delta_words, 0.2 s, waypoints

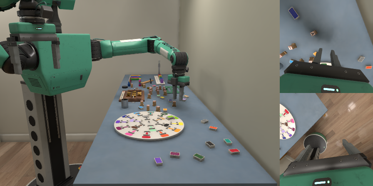R -294 77 607, 0 100 0, -53 0 -85, 110. L 200 313 1084, 0 100 0, 67 0 -74, 30. Base. Camera 387, 0 25 97, 100 1 0

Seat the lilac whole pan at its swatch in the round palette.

R right 0 tipaway 0 L right 22 away 54 ccw 6 B500500500
